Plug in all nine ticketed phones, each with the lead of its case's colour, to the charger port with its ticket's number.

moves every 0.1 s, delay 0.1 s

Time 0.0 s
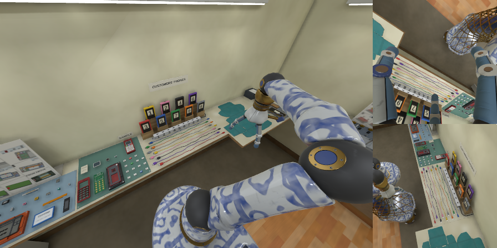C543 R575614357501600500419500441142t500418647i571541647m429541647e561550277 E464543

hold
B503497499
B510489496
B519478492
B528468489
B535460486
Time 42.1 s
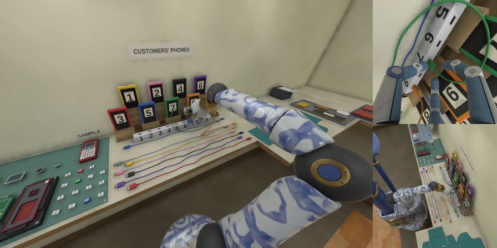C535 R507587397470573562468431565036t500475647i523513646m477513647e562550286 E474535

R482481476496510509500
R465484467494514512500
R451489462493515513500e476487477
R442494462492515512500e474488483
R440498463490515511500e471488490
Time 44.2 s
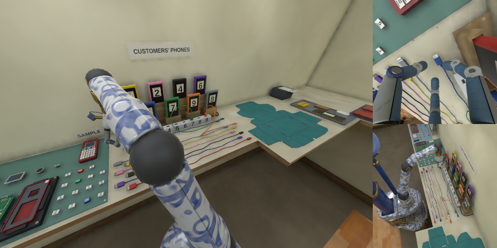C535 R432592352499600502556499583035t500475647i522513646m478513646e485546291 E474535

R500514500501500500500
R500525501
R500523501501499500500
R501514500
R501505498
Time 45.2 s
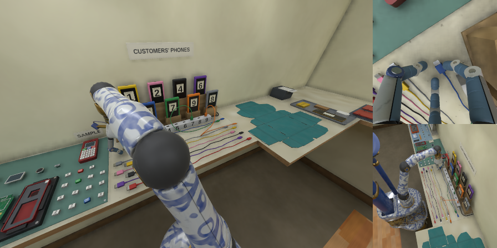C535 R432601350499600504555497583035t500475647i522513646m478513646e488544288 E474535

R504500492
R503499494
R502493497
R501488500500502500500
R501488505498508500500
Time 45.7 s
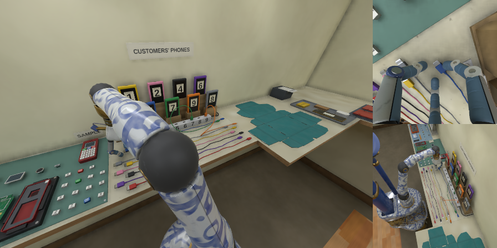C535 R434600347499600504555497583035t500475647i522513646m478513646e491543286 E474535

R502492509497515500500
R503494511496519501500
R504494510496518501500
R502496507497511500500
hold
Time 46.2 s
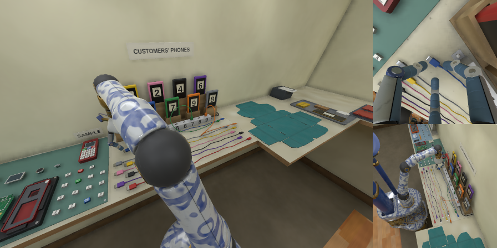C535 R435595351498600499574502567035t500475647i522513646m478513646e488544289 E474535

hold
hold
R501508501501499501500
R501516502501498501500
R501516501
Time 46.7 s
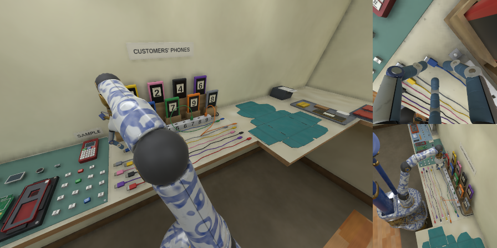C535 R435596352498600499576502565035t500475647i522513646m478513646e488545290 E474535

R500511500
hold
hold
hold
hold
hold
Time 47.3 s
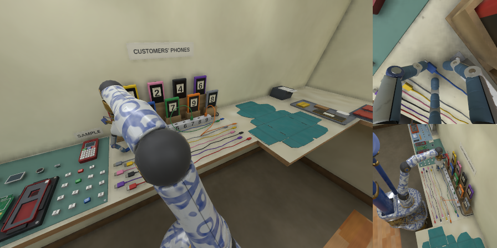C535 R435601352497600499575503566035t500475646i522513646m478513646e488544289 E474535

hold
Ri497498500m503498500
Ri496498500m504497500
Ri496498500
Ri496498500m504498500
Ri496498500m504498500
Ri496497500m504498500
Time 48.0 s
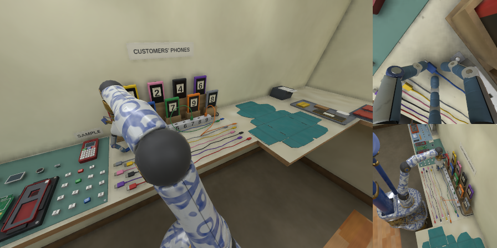C535 R435601352497600499575503566028t500475646i518510647m482510646e488544289 E474535

Ri496497500m504497500
Ri496497500m504497500
Ri495498500m504497500
Ri495498500m504498500
Ri495498500m504498500
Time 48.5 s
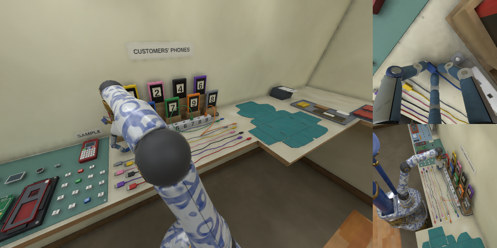C535 R435601352497600499575503566019t500475646i512507647m488507647e488544289 E474535

Ri499499499m501500499
Rt500506498i492495495m508496495
R500502500
Rm508496496
Rt500506498i492495496
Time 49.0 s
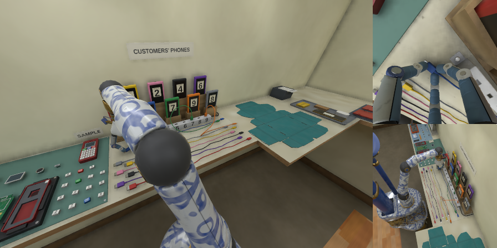C535 R435601352497600499575503566016t500476646i510506646m490506646e488544289 E474535

Rt500506498i491495495m509495496
R500501500t500507498i490494494m510495495e496501498
R500500500i489494494m510494494
R500499500t500507498i489493494m511494494
R500497500t500508497i488493493m511494493
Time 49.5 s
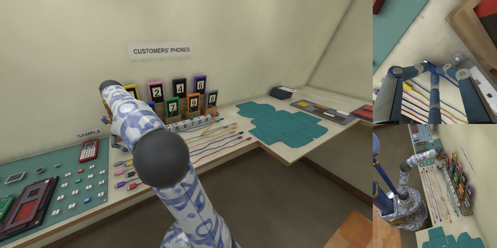C535 R435600352497600499575503566011t500479645i509505645m491505645e487544289 E474535

R500493500t500509496i487493492m512493492
R500490500t500510496i486493492m513493492
R500488500t500511495i485492491m514493491
R500489500t500512495i484492490m515492491
R500493500t500513494i483491489m516492489
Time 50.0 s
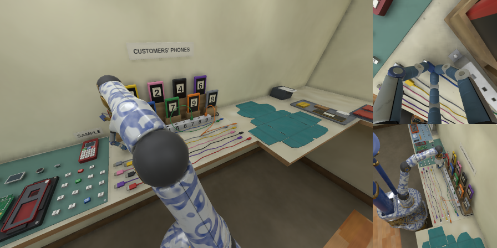C535 R436596352498600499575502566010t500478646i508504645m492503645e487545289 E474535

hold
hold
hold
R508488500505499502500
R517478500511498505500
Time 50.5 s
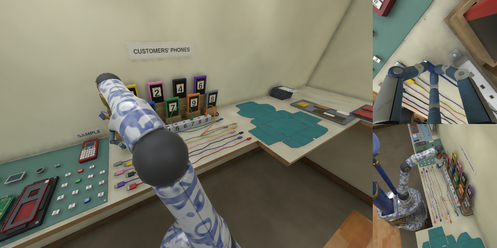C535 R436595352498600500575502566010t500478646i508503645m492503645e487545289 E474535

R525474502516492507500
R528478507520486506500
R529481511522483505500
R530484513523482504500
R530487515523482502500
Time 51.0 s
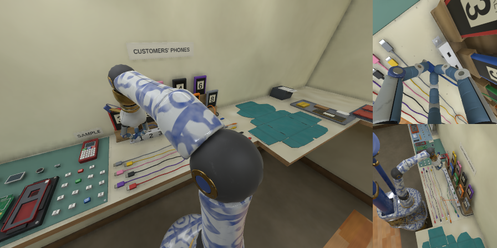C535 R448583356484594529560486579010t500478646i508503645m492503644e511538281 E474535

R530489516523483500500
R528492518523483499500
R529493519524484498500
R529495519524485496500e543510491
R528497519524485494500
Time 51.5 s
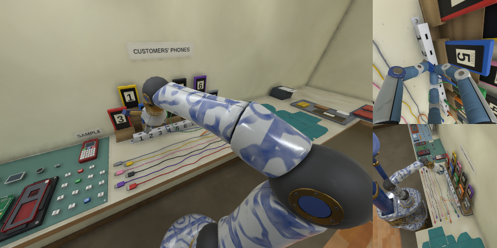C535 R463578366471575559534451580010t500478646i508503645m492503644e539539275 E474535

R528499521524486493500
R528500522525487493500
R528503523525488491500
R526505523524489489500
R525510524521489486500e505503493
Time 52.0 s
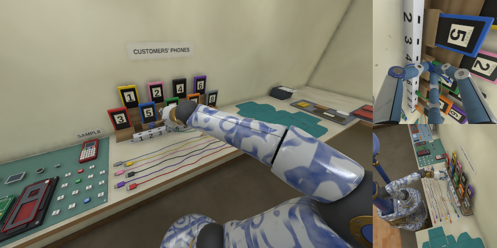C535 R477578378463550578507417556010t500478646i508503645m492503644e554545269 E474535

R522514524517489484500e501501500
R515517520511492486500e493497503
R508517514506496490500e487494502
R503511507503498495500e489494501
Re495497500
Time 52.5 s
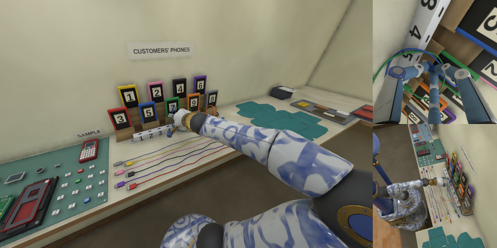C535 R485585387461541582480409536010t500478646i508503645m492503644e553545268 E474535

hold
hold
hold
hold
hold
